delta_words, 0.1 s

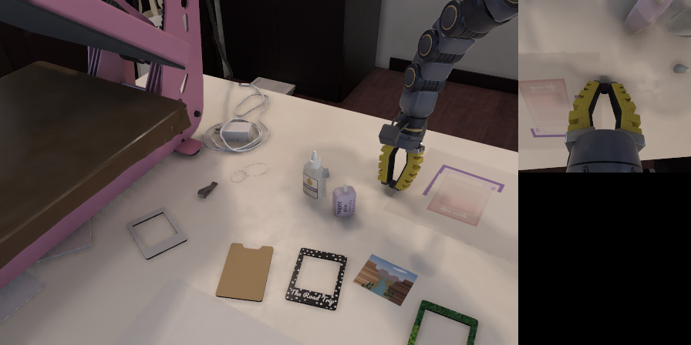R 199 507 590, -20 96 -22, -72 1 69, 10. Camera 536, -4 63 78, 100 7 0

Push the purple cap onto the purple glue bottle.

R right 3 up 1 away 2 tipnear 7 cw 1 tipleft 6 close 1
